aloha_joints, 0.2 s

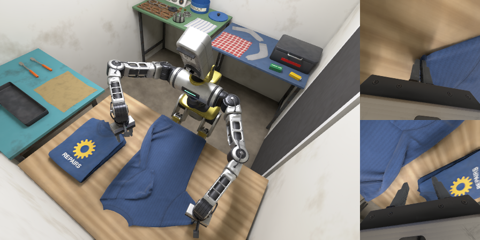R joints 110 34 -102 89 103 -88 -19, 497 -155 952, 7 0 -100, 94 -32 7, 60. L joints 81 37 -85 46 85 -82 14, 595 362 794, 6 0 -100, 10 -100 1, 4. Torso joints 314. Base. Camera 822 322 1841, -53 -27 -80, -55 83 8
[1.413, 0.646, -1.480, 0.801, 1.475, -1.423, 0.251, 0.04, 1.924, 0.594, -1.780, 1.545, 1.803, -1.530, -0.323, 0.54, 0.314, 0.000, 0.000, 0.000]

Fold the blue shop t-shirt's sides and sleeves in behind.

[1.407, 0.640, -1.482, 0.798, 1.473, -1.419, 0.255, 0.06, 1.924, 0.592, -1.779, 1.541, 1.804, -1.530, -0.325, 0.54, 0.314, 0.000, 0.000, 0.000]
